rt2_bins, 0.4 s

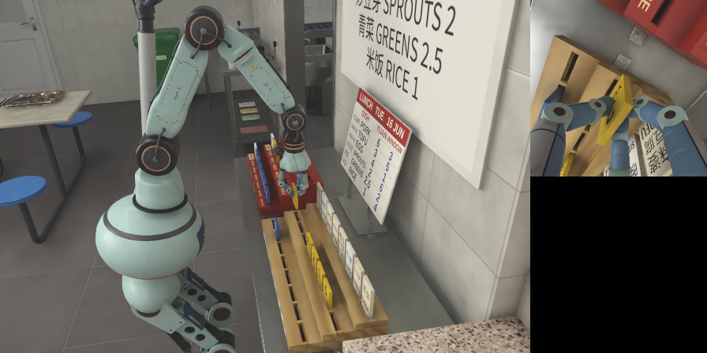R 372 -18 125, 0 0 -100, 100 0 0, 2, tips 0 -13 145, 6 5 144, -4 5 145. Base. Camera 170 -1198 815, 8 88 -46, 99 -12 -6

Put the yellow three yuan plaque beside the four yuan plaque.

0 128 197 135 128 128 128 206 128 128 128 128 128 128 128 128 128 128 128 128
